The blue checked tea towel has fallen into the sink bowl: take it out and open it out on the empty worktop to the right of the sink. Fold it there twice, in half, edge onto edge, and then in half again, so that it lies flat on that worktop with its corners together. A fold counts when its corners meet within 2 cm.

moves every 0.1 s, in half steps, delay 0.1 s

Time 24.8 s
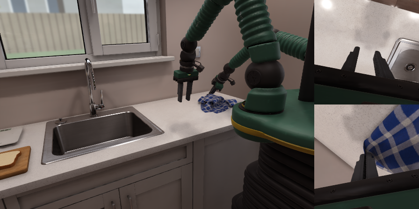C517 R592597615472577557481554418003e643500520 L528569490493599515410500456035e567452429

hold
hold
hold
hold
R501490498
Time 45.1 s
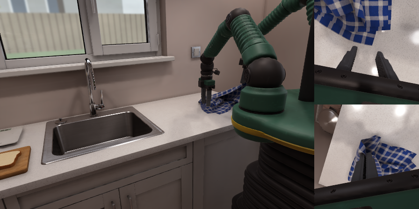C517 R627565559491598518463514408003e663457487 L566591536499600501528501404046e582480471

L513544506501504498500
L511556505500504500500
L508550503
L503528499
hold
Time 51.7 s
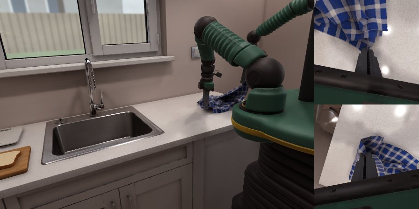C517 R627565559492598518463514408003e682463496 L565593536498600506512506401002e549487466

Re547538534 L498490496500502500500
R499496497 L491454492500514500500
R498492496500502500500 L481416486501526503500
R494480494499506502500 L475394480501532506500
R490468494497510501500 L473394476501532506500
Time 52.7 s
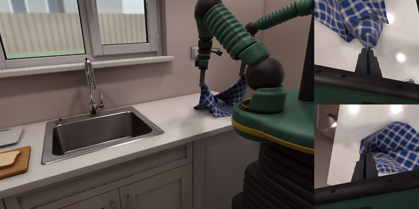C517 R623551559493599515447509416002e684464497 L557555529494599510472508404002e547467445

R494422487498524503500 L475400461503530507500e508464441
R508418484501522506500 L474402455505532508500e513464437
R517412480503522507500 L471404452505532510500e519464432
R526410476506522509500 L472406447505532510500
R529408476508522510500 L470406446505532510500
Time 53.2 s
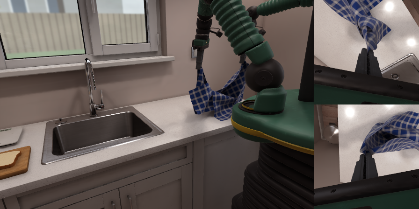C517 R624530556492598516430506429003e684457485 L550530519490598517446509416002e552456427

R529408476506522509500 L468406445505532510500e534472430
R529408476506520509500 L468408445505532510500e532478433
R530412474506520509500e496480434 L469414443505530510500e520486434
R535420470506520509500e517490449 L470418439505528510500e493498435
R540430462505516508500e545502465 L472428428504524509500e469510429
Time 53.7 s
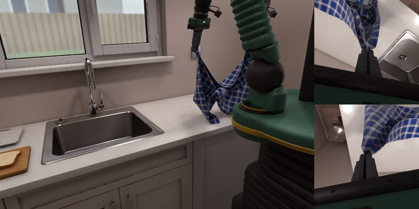C517 R632507550487596525418504444003e684451466 L542507505487596525424507435002e558451408

R549438455504512505500 L471438418504520509500
R555448449504508505500 L472448409503516507500
R560454445504506505500e586528483 L471452402503512507500
R564458443502506504500e591538493 L472456400501510506500
R563460445502506504500e586542502 L472458400501510506500
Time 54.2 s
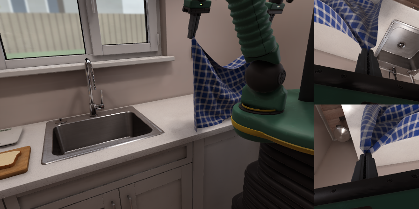C517 R645493538485594531413502451003e704456460 L535493483485594531414503449002e548458387

R563462447502506504500e572540498 L472460400501512506500
R559462450503506502500e552532485 L473464408501510506500
R540476466502504501500 L482476437501506503500
R516490486
hold
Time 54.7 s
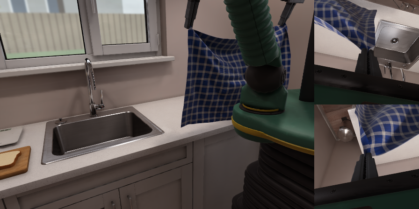C517 R658485526483593534411500455003e716463457 L530485462484593534410500456002e545465375

R500500504498500499500
hold
hold
hold
R504498498 L503496495
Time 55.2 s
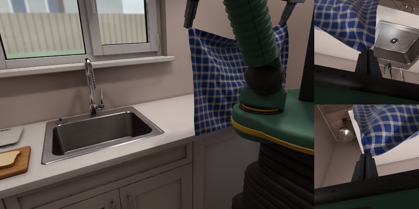C517 R657485527484593533411500455003e715463457 L530486463484593534410500456002e545465375

hold
hold
hold
R501496498
hold
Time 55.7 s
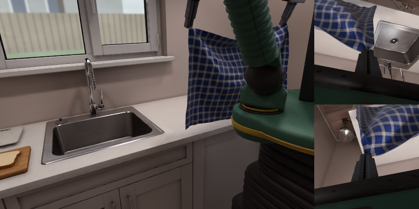C517 R658485527484593533411500455003e716463458 L530485463484593534410500456002e545465375

hold
hold
hold
hold
hold
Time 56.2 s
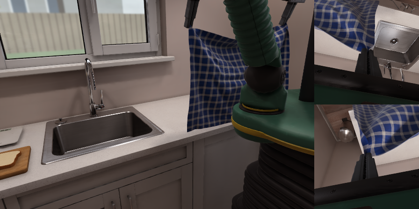C517 R658485527484593533411500455003e716463458 L530485463484593534410500456002e545465375

hold
hold
hold
hold
hold
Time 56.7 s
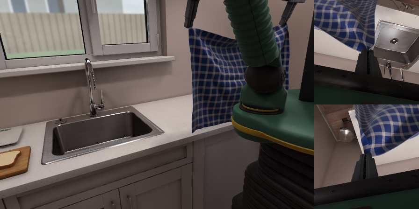C517 R658485527484593533411500455003e716463458 L530485462484593534410500456002e545465375

hold
hold
hold
hold
hold
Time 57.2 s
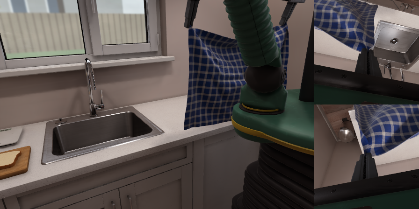C517 R658485527484593533411500455003e716463458 L530485462484593534410500456002e545465375

hold
hold
hold
hold
hold
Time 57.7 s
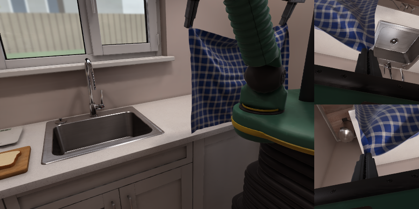C517 R658485527484593533411500455003e716463458 L530485462484593534410500456002e545465375

hold
hold
hold
hold
hold
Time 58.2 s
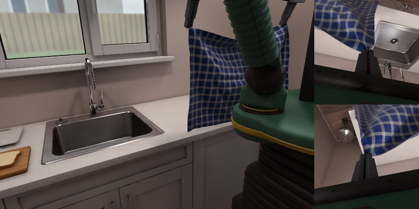C517 R658485527484593533411500455003e716463458 L530485462484593534410500456002e545465375

hold
hold
hold
hold
hold
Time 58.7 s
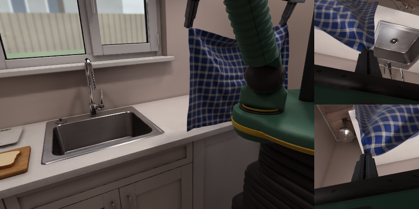C517 R658485527484593533411500455003e716463458 L530485462484593534410500456002e545465375

hold
hold
hold
hold
hold
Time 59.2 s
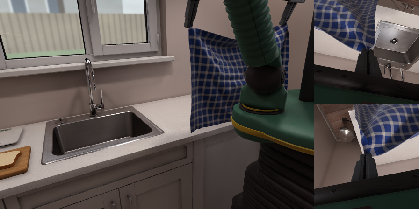C517 R658485527484593533411500455003e716463458 L530485462484593534410500456002e545465375

hold
hold
hold
hold
hold
hold
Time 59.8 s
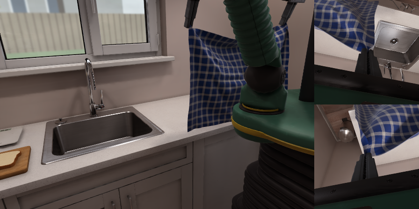C517 R658485527484593533411500455003e716463458 L530485462484593534410500456002e545465375

hold
R517510466497500498500 L499508460496500500500
R531524439490500496500e514508450 L498524423490500496500
R530546436487500494500e522516464 L499548422487500494500
R517564457485500493500e531528510 L498566447486500492500
